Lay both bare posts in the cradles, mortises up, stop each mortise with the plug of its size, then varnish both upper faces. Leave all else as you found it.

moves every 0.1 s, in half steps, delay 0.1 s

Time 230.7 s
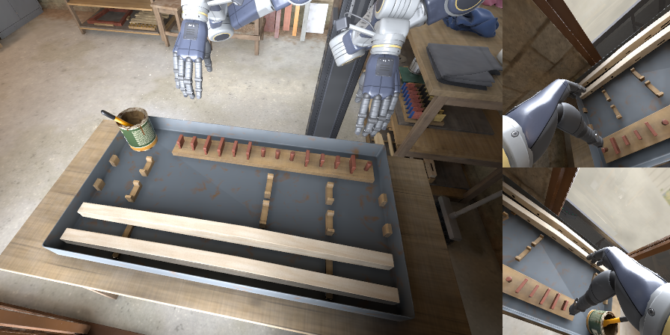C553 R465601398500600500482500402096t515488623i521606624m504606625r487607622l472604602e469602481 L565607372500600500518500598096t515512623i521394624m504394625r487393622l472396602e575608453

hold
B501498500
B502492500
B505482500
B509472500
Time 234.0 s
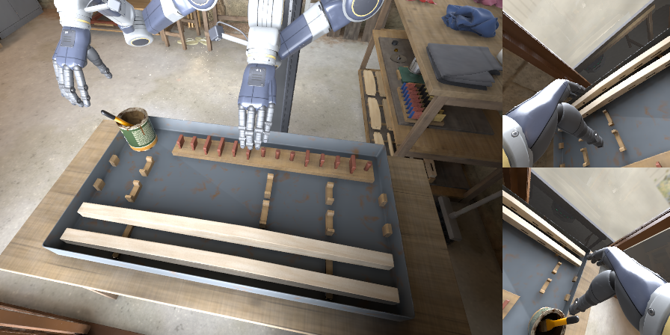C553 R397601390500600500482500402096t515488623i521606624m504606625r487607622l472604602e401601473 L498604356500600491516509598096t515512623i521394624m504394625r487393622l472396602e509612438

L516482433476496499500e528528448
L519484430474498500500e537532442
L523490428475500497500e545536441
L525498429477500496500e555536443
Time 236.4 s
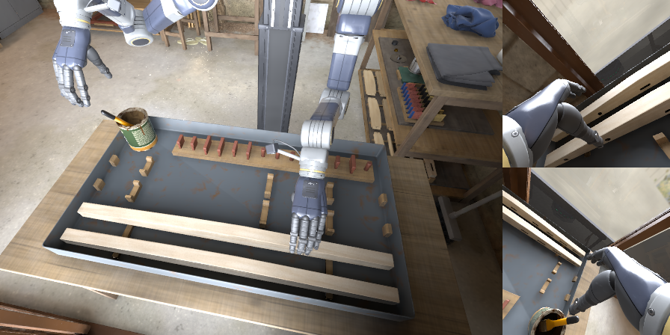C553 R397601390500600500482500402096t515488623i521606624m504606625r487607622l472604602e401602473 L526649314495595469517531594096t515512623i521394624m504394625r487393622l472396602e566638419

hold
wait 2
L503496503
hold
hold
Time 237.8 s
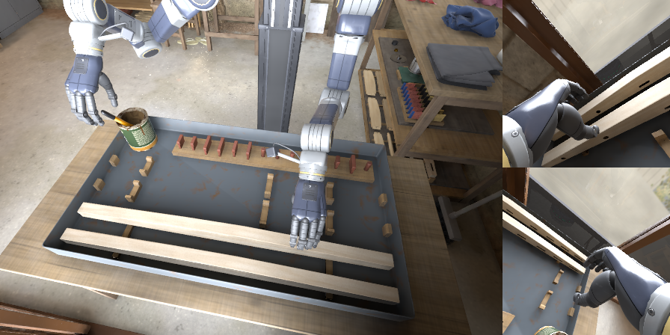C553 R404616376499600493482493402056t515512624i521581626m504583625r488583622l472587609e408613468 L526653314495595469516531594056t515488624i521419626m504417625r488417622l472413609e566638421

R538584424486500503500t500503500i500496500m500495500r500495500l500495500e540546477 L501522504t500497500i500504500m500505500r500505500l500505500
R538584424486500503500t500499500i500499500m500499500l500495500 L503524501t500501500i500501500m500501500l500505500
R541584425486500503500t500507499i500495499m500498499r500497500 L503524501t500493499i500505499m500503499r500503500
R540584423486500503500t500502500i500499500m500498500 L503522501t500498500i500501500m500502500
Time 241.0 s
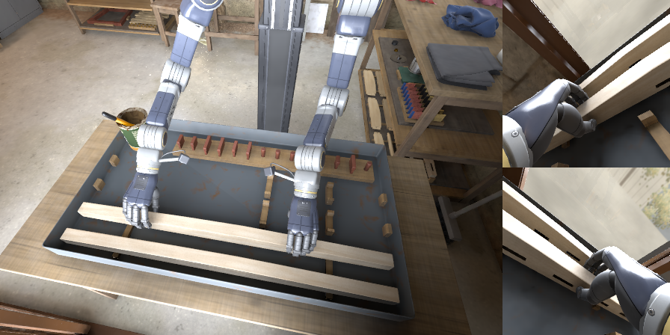C553 R424672332494595469483469406035t515521624i521572625m504572625r488572622l472575609e430632451 L526672314495595470516530594035t515479624i521429625m504428625r488428622l472425609e566639425

Rt500501500i500499500m500501500r500499500l500494500 L501502502t500495499i500502500m500501500r500501500l500505500
Rt501515497i500493499m500498499r500498499 Lt502479495i500509498m500504499r500503499
R501498502t503529491i500485496m500494498r500496499 Lt503466489i499515495m500507497r500505499
R501492502t504537486i499481494m500490497r500494499 L503494501t504464487i499518494m500509497r500506498l501503499
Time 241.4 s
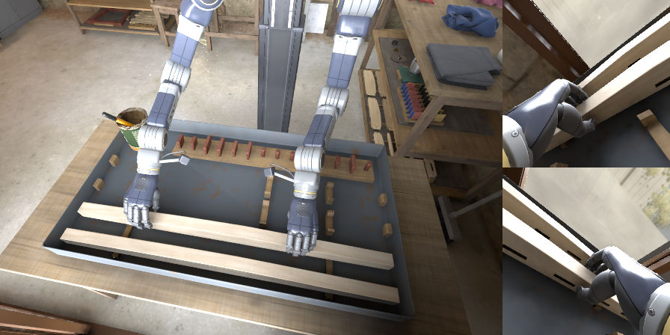C553 R424673332494595470483469406033t515523624i521570625m504571625r487572622l472569610e430632451 L526673314495595470516530594032t515477624i521430625m504429625r487428622l472430610e566639425

R501484502i499481494m500490497 L503484501t504464487i499520494m500511497
R501468504t504536486i499479494m500489497l500498500 L501470502t504464486
R501456508500500500500r501494499 L502456506l500502500
R502456521506500498500e484492504 L504452520503500501500t504463485
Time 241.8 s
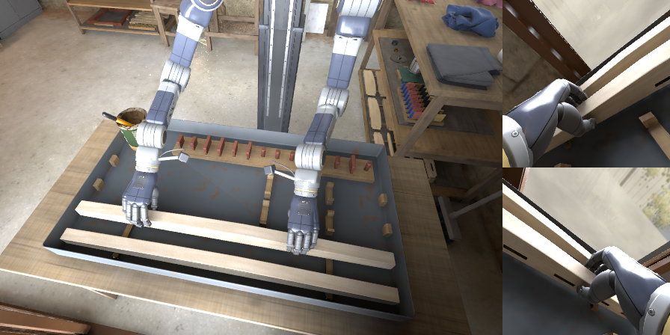C553 R424669332494595470484469406030t515524624i521569625m504570625r487571622l472567610e430632451 L526669315495595470516530594030t515477624i520432625m504431625r487430621l473432609e566639425

R505462533512500497500r501494499e483490507 L506460532511500500500
R508472546522500495500e482490503 L509472544523500497500
R512484556532502494500e477486496 L512484556535498495500
R513490564543502494500 L513490564543498494500
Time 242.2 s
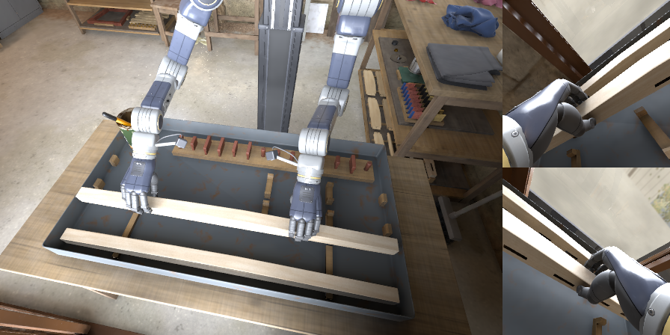C553 R425662341497598482483482403030t515524624i521569625m504569625r488570622l472567610e427630453 L527662323497598483517518597030t515476624i520431625m504431625r487430621l472432609e567639425

R511492571548500491500 L513492568547500494500
R512496573550500491500 L513494570551500492500
R515498574551500492500 L514496572550498491500
R514498572551500492500e472474473 L514500572550498491500
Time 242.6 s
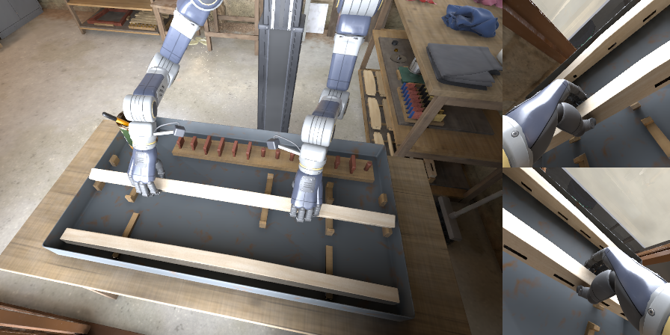C553 R428662358503598518483518403030t515524624i521569625m504569625r488570622l472567610e421626450 L530662339503598519517481597030t515476624i520431625m504431625r487430621l472432609e565638420

R512502573550502491500e475474471 L514502572551498492500
R512506566552502490500 L511504565551498492500
R510508556551500492500 L510510556551498492500
R508510542546500492500 L508512542546500492500m501510496l499501500
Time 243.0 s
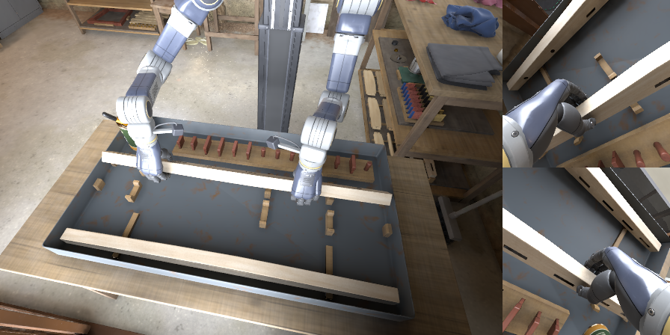C553 R431662374510584553486554417030t515524624i521569625m504569625r488570622l472567610e416621444 L533662356509584553515446583030t515476624i520431625m504431625r487429621l472432609e564636414

R507512527538500493500 L506512526538500493500e500484463
R504510516526500496500 L501508513526498496500e525482460
R504506505516502498500 L502506506516498498500e543482461
R503500503508502499500 L506504504508498499500
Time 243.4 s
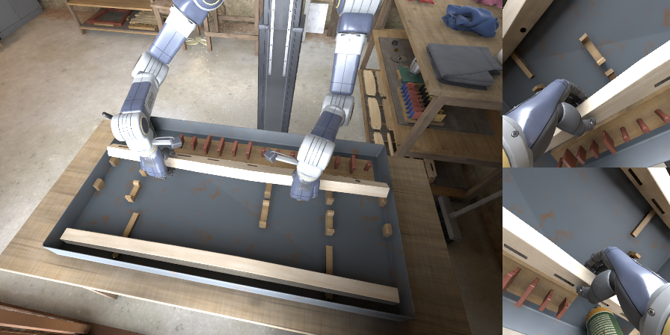C553 R432665380513567573489574434030t515524624i521569625m504569625r488570622l472567610e416618437 L533664361513567573512426566030t515476624i520431625m504430625r487429621l472431609e565633407

hold
R501498502
hold
L500498500
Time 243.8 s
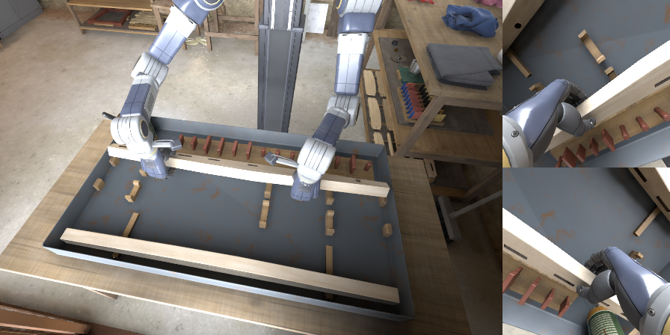C553 R432665380513566574489575435030t515524624i521569625m504570625r488570622l472567610e416617435 L534665362513565574512424564030t515476624i520431625m504430625r487429621l472431609e569632405

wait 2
R501498504
hold
R503498501
L503496501502496499500
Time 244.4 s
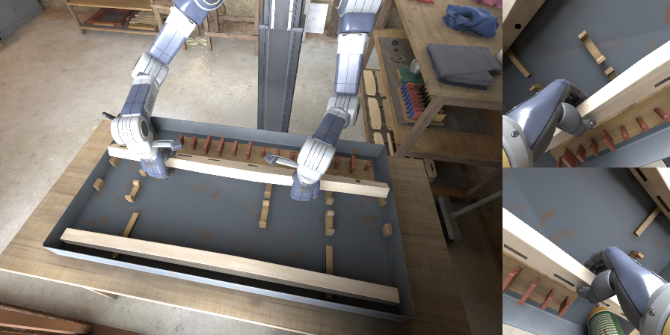C553 R432665380513566574489575435030t515524624i521569625m504570625r488570622l472567610e416618436 L534665362513566574512425565030t515476624i520431625m504430625r487429621l472431609e568632405

hold
R501500502 L501500502
R500502500501500502500 L501504502
R502508499 L501508502
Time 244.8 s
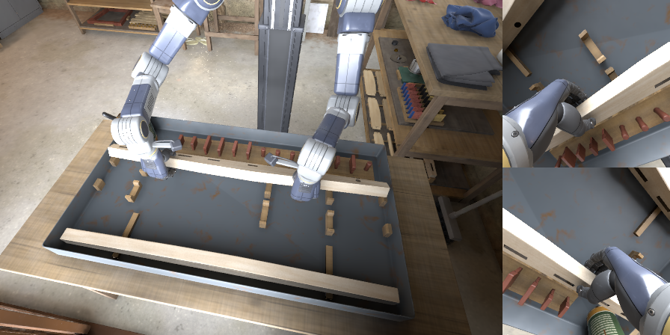C553 R432665380513566574489575435030t515524624i521569625m504570625r488570622l472567610e416618435 L534665362513565575511424564030t515476624i520431625m504430625r487429621l472431609e568632404

R502514499 L503514501
R502518499500500500500 L503518501
R503520501 L503520501
R503516501 L501516502m500511496r501504499l498502500
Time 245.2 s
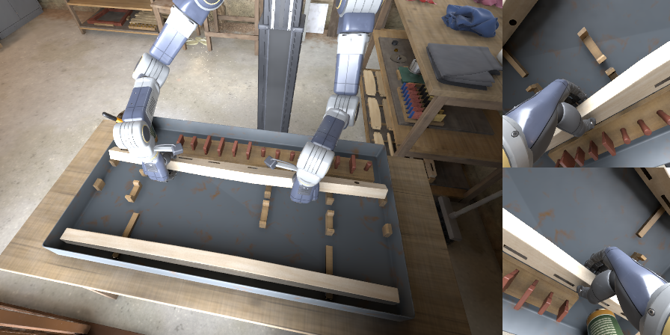C553 R432669379513565575489576436030t515524624i521569625m504570625r488570622l472567610e417618435 L534669362513565575511424564030t515476624i520431625m504430625r487429621l472431609e568632405

R501510502 L501510502
R501506504498500501500t502520495i500490498m501495499r500497499 L501508504498498501500t502481495i500510497m500506498r500502500l499501500
R503504507496500501500t501500500i500499500m500499500r500499500 L502504506496498500500t501500500i500501500m501500500r499500500l501500500
R503502507496500501500t500499500i500501500m500501500r500501500l500502500 L504504509496498500500t500501500i500499500m500499500r500499500l500498500
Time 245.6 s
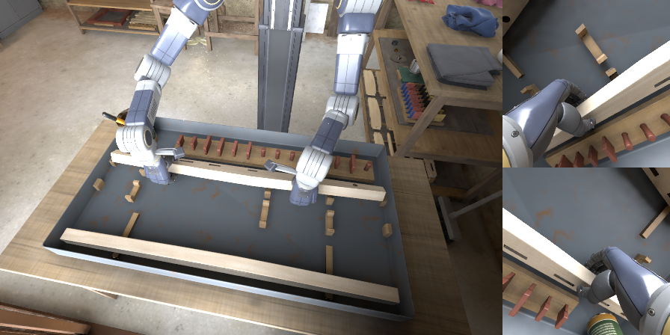C553 R432672379512566574489575435031t515524624i521569626m504570625r488571622l472567610e418619436 L534672362512566574511425565031t515476624i520430625m504430625r487429622l472431609e569633407

R504504511496500501500t500498500i500503500m500503500r500503500l500503500 L503506514496500501500t500502500i500497500m500497500r500497500l500497500
R504506516496500501500i500501500m500501500r500501500l500502500 L502508516496500501500i500499500m500499500r500499500
R504506516496500500500t500499500i500501500m500501500r500501500l500502500 L502508516496498501500t500502500i500499500m500498500r500498500l500498500
R503504514496500500500t500490499i500508499m500509499r500507499l499510500 L504506516496498501500t500511500i500491500m500491500r500492500l499489500
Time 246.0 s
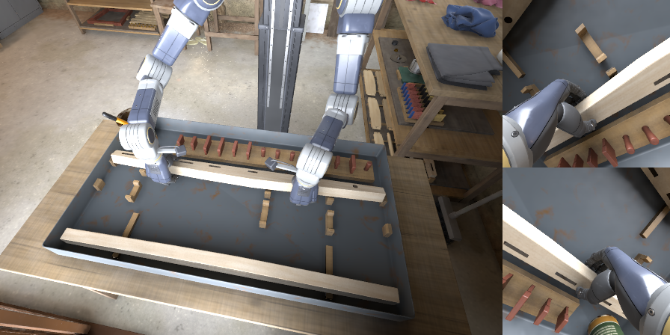C553 R432673380512568572489573432037t515521624i521573626m504573626r488574622l472571610e418621438 L534673362512568572512427567037t515479624i520427626m504427625r487425622l472427609e569634409

R503504514496502501500t500489499i500510499m500511499r500508499l499512500 L504506516497500499500i500490499m500489499r501491500l499489500
R502502510i500508499m500510499r500508499l501511499 L503504512497500499500i500491499m500490499r501490499l500490500
R500498500t500497500i500506499m500504500r500507499l501510498 L500500500i500494499m500497500r501492499l502496500
R499496487t500500501m500499501l502507498 L500496489t501500500i501497500m500501501l502496500
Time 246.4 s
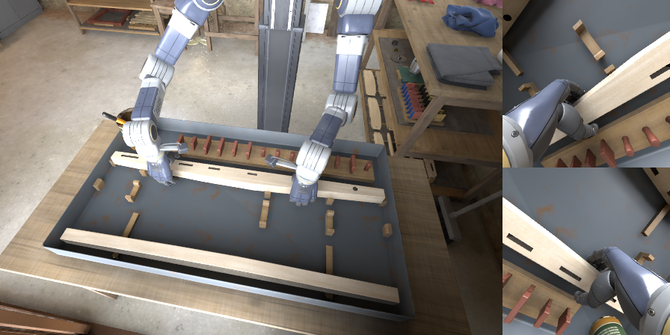C553 R433675382512570570488571431058t515511624i521584625m504584625r487584621l471583609e419622441 L534675364512570570511429569058t515489624i521415625m504416625r488415622l471415609e570635412

R498494479t500501501l500501500 L499496481t500499500m500503500r500502500l501500500
R497492477498500501500i499499501m500497500r500499500l500497501 L498494479i501501500r499505501l500502500
R496488480496500500500i500496501r500496501l500496501e491486482 L497488477496500501500i500505501r499506501l499503500e504490477
R497476482492500501500i500495501r500495501 L497476482492500501500m500502500
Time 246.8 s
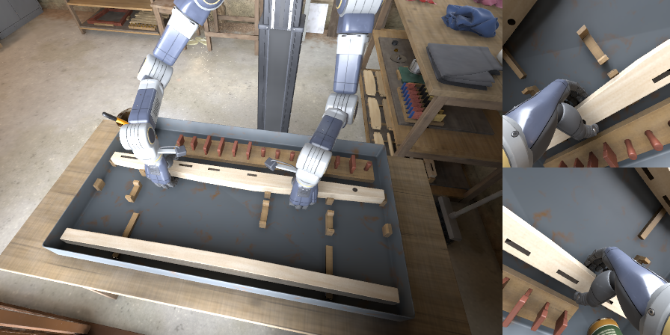C553 R432674378512570570488571431060t515511625i521587624m504583626r487588621l473587608e418620438 L534674361512570570511429569059t515489624i522412625m504416625r488414621l473413609e569634409

R499462487486500503500 L498462486486500503500i499504500
R500448494478500505500 L500450494478500505500
R501440502470500506500 L501442504472500505500i500501500m500499500
R501440497465500505500t500504500i500495500m500495500r500495500l500495500 L501440497465500505500t500495500i500505500m500504500r500505500l500505500
